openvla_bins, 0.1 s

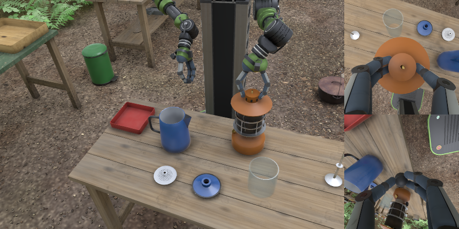R 74 -169 1424, 17 94 29, 62 -33 72, 18, tips 0 -20 144, 12 14 146, -12 15 146. L 304 -78 1130, 1 95 30, -97 -6 23, 45, tips 0 34 145, 12 -28 146, -12 -29 147. Base. Camera 1002, -11 -74 -66

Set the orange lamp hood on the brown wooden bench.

128 128 128 128 128 128 6 128 128 128 128 128 128 128 128 128 128 126 126 128 128 128 62 128 128 128 128 128 128 128 128 128 128 128 128
